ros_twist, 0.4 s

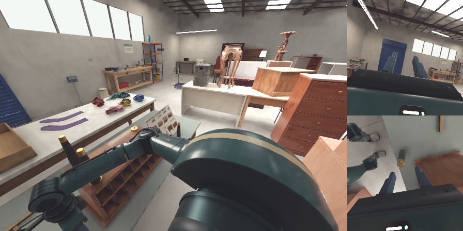R 443 -66 249, 0 -1 -100, 100 1 0, 52. L 521 260 782, 89 -9 46, -10 -100 0, 42. Base. Head -60 29. Camera 75 -79 784, 44 -76 -48, -87 -50 0

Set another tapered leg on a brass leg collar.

right_twist: {linear: {x: -0.025, y: 0.014, z: -0.037}, angular: {x: 0.00, y: 0.00, z: -0.02}}
right_gripper: {position: 0.052}
left_twist: {linear: {x: 0.000, y: 0.000, z: 0.000}, angular: {x: 0.00, y: 0.00, z: 0.00}}
left_gripper: {position: 0.042}
cmd_vel: {linear: {x: 0.000, y: 0.000}, angular: {z: 0.000}}
head: {pan: 0.00, tilt: 0.00}
